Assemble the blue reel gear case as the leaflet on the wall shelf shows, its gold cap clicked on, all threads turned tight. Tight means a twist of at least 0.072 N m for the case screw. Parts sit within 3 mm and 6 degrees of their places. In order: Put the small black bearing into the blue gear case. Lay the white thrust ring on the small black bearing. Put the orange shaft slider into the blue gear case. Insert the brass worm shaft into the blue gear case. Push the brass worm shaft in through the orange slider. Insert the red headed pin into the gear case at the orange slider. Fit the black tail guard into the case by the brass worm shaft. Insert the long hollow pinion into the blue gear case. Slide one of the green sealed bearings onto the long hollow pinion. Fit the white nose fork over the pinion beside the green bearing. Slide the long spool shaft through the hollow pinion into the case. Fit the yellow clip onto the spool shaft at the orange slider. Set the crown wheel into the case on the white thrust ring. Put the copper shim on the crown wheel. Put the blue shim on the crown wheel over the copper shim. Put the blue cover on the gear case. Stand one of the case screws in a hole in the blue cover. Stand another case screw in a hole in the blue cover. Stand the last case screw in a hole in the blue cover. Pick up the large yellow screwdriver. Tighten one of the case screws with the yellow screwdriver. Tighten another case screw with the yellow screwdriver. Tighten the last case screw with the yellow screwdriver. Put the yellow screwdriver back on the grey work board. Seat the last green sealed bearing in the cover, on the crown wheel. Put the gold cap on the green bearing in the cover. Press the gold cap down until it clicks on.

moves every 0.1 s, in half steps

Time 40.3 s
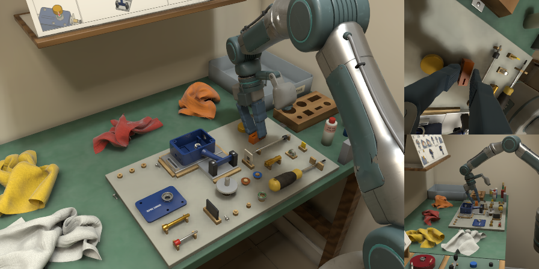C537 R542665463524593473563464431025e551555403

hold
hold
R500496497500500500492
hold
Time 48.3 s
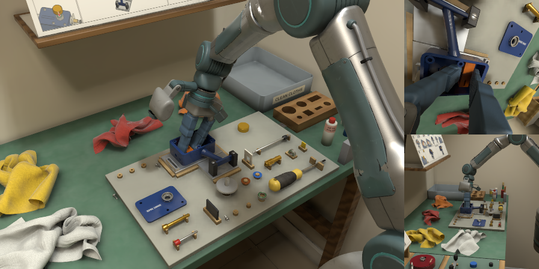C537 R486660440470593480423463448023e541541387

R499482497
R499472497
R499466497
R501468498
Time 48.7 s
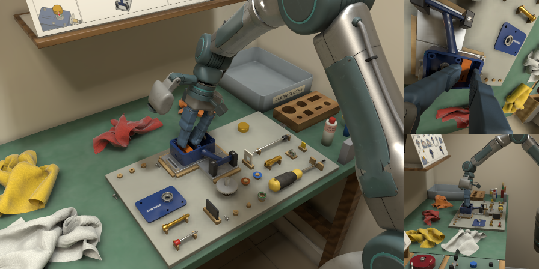C537 R486654440469593480423464448023e542539385

R501478498
R500488500
hold
hold
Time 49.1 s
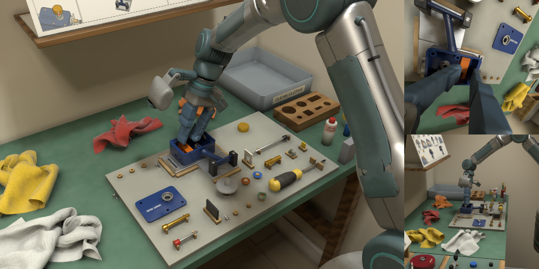C537 R486653441470593480423463448023e543539384

R500498496
hold
hold
hold
R500492493500496500500
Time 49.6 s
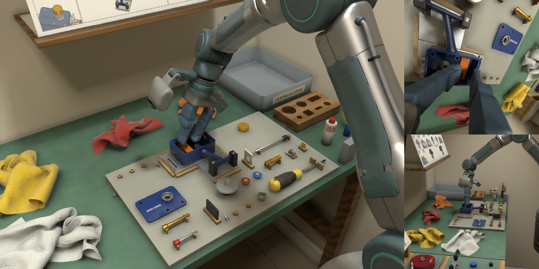C537 R486653440470593480423463447023e543538384

R501488484500490500497
R500486460500472500500
R497488436497454501495
R496492419497440500500
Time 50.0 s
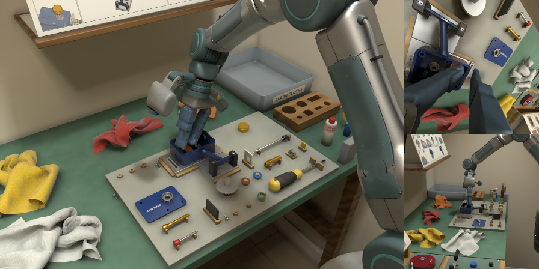C537 R485650431475593472438463431017e542537381

R497500410496432499500
R497508405494428500500
R496516407494428499496
R498522408496428500500
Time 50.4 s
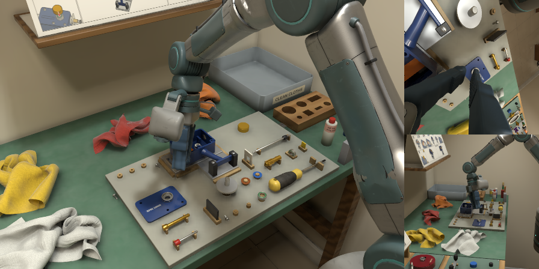C537 R484653412493592461481461410013e536536377

R499526408496430499500
R499526407494430499500
R499526410494430500500
R498526416496432500500
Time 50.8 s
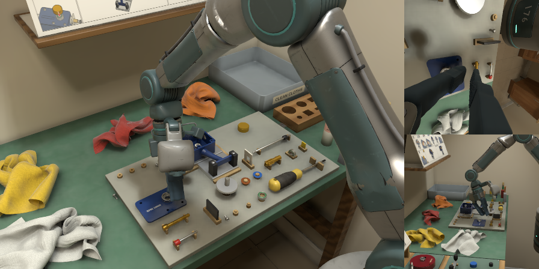C537 R484659393514590460527457414013e528537371

R499524424496440499500
R500518445498458499500
R501512470497476501500
R502504488497488501500
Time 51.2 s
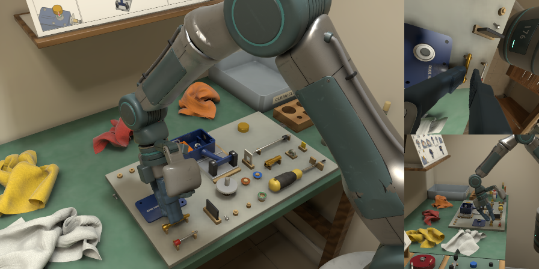C537 R484663383525590463550456425013e522538365

hold
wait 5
R503498499
hold
hold
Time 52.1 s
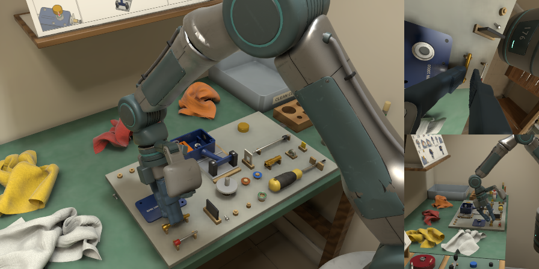C537 R484663383525590463550456426013e521538365

R503502499
R503508499
R503518499
R503522499
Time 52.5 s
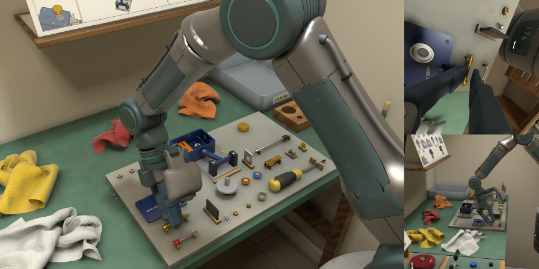C537 R484666383525590463550455426013e521539366

R503522499
R503516499
R502508501
hold
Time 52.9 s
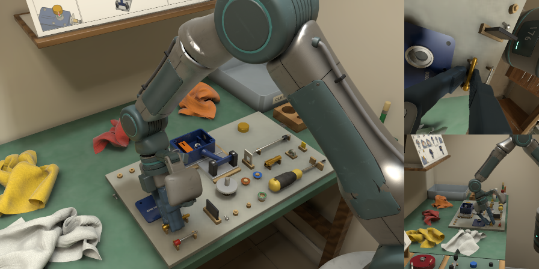C537 R484669383525590463550455426013e519541367

R500498500502500501500
R501498498502500501493
hold
hold
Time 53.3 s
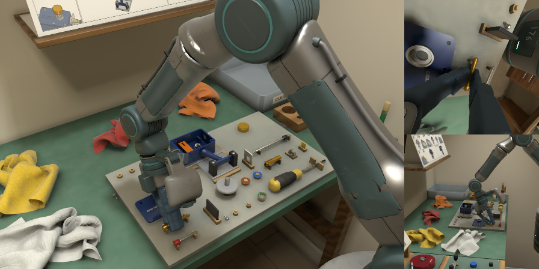C537 R484669383525590464551456426006e519541367

hold
hold
hold
R502492501
R502486501
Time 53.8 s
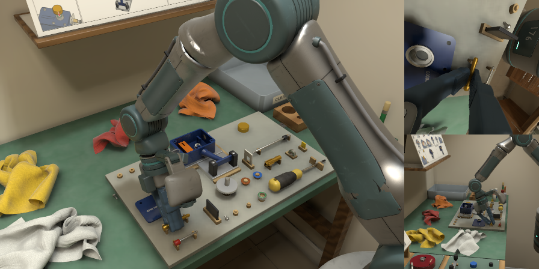C537 R484669383525590464551456426006e519541367

R499476509
R496470521
R488470554
R480476582499500502500
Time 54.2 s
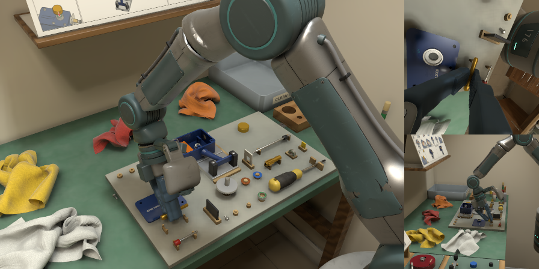C537 R483664387525590464551456426006e521540368

R474486604496502502500
R471492612
R471494618498500503500
R472494614
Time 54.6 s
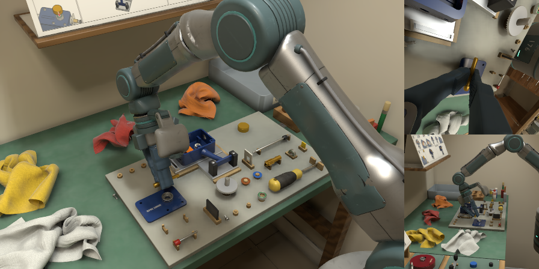C537 R476662412523589461551455426006e518552380

R481498598501500503500
R488504577501500503500
R498506546
R504506521
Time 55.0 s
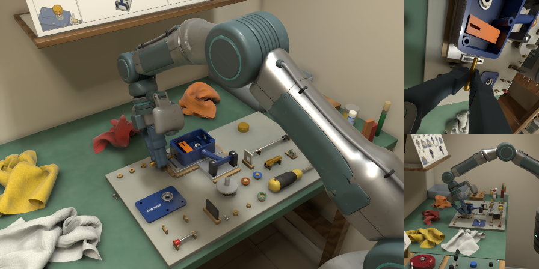C537 R473663429522589460551455427006e517564390

hold
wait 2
R501498498
hold
hold
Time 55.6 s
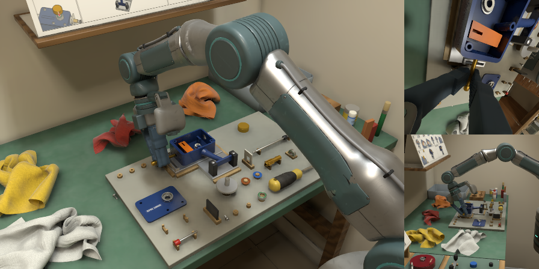C537 R473663430522590461551456427006e517564390

R501498498
hold
hold
R502500497
R502500497499498502500
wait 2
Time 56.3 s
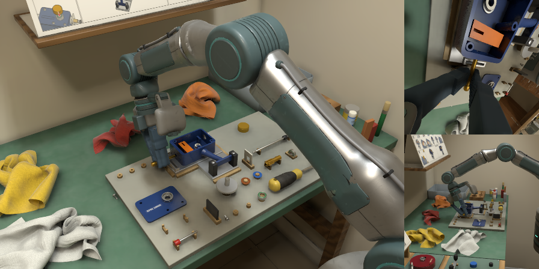C537 R473664429521590461552456427006e517564390

hold
R503496499
R504496500
hold
R504498500
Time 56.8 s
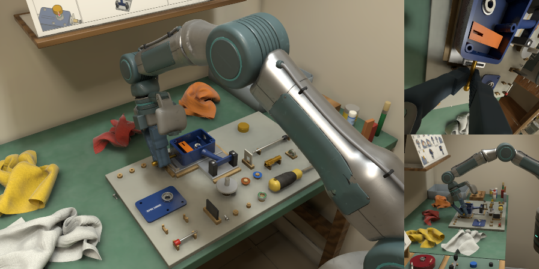C537 R474663430521590461552456427006e517564390

R504498500
R504498500
R504498500
hold
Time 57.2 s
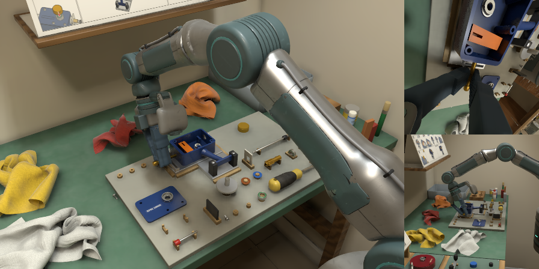C537 R474664430521590461552456427006e517564390

R504496500
R504496500
R506498501
R506498501
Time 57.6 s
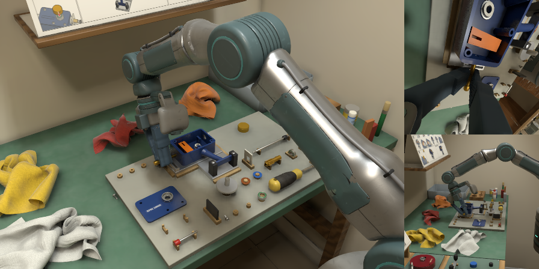C537 R475664431521590461552456427006e518564391

R508498502
R508498503
R508498503
R506498501
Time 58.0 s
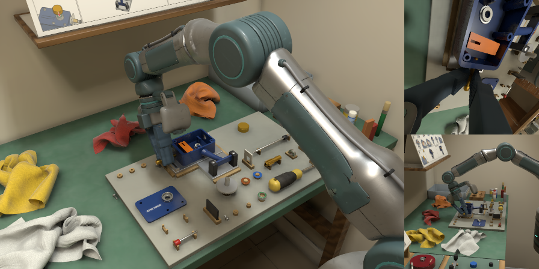C537 R476664432521590461552456427006e518564391

R506498501
R508498503
R508498503
R508498503
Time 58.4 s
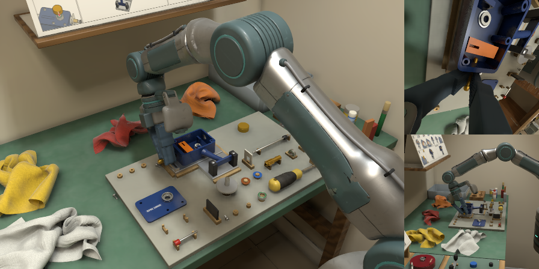C537 R478664432521590461552456427006e519564392

R506498501
R506496501
hold
hold
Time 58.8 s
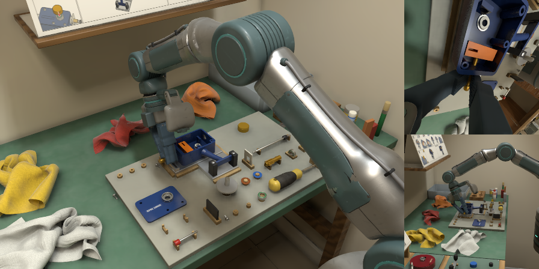C537 R478664433521590461552456427006e519564392

R501498498
hold
R501498498502500501506
hold
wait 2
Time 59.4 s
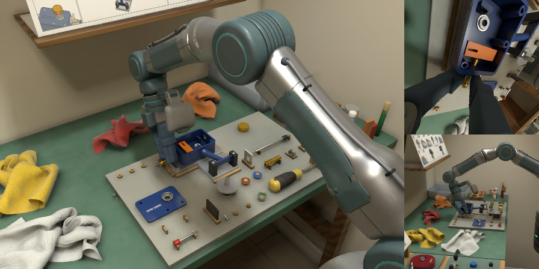C537 R478664433521590461553456427012e519563392

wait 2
R502496497
R502488497
R502480497
R494476494503500499500
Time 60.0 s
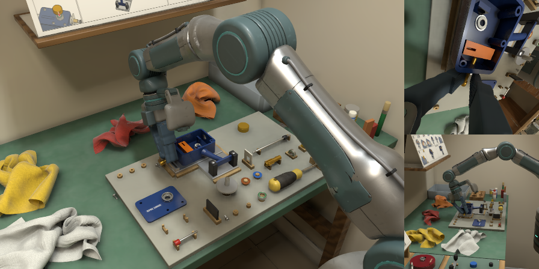C537 R478662433521590461553456427012e520562391

R484476492508500503500
R467484484516500505500
R458496481521502508500
R455508481521502508500
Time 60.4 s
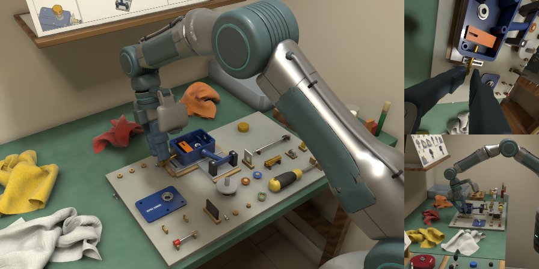C537 R474659431519593468553463424012e519557386

R464516487517500506500
R478524491511500505500
R492528495
R501522498
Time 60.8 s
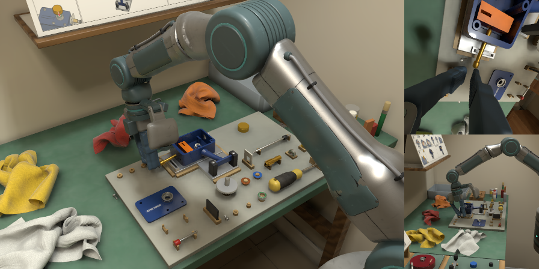C537 R467664428515597478554474420012e516556383

R503514499
R503506499
hold
hold
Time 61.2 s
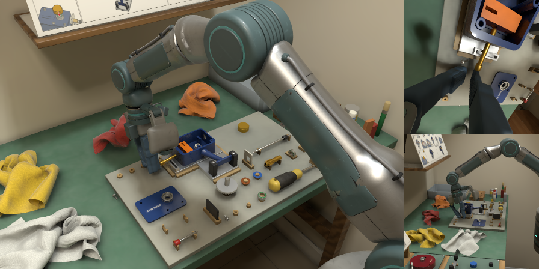C537 R467667428515597478554474420012e516557383

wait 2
R503496499
R504496500
R508496503
R508496503
R508494503
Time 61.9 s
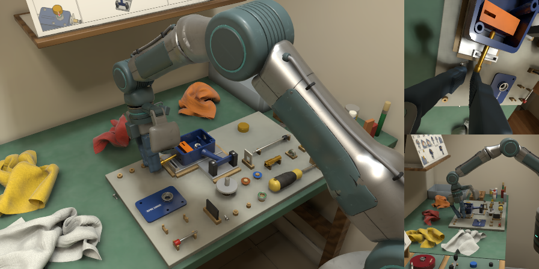C537 R468667429515597478554474420012e516557384

R508496503
R508494503
R508494503
R508492503
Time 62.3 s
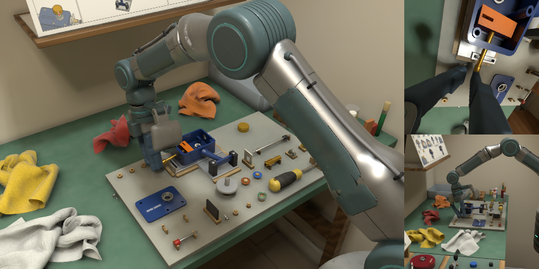C537 R469666430515597478554474420012e517556384

R508492503
R505492503
R505492503
R506492502
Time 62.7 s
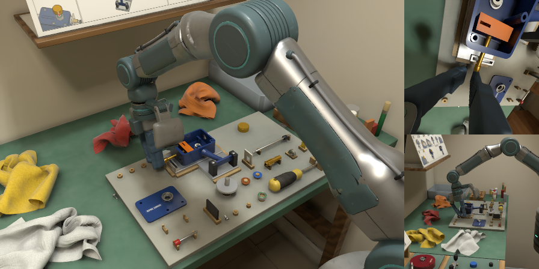C537 R470665430514597478554474420012e518556384

R508492503
R508492503
R508494503
R508496503
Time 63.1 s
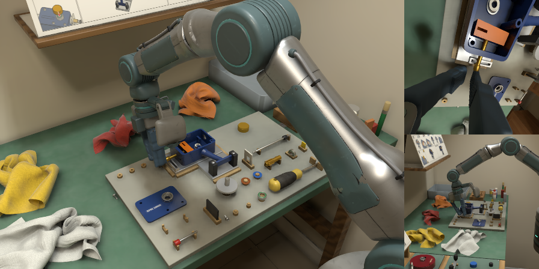C537 R471664431514597478554474420012e519555384

R510496504
R510494504
R510494504
R508496503
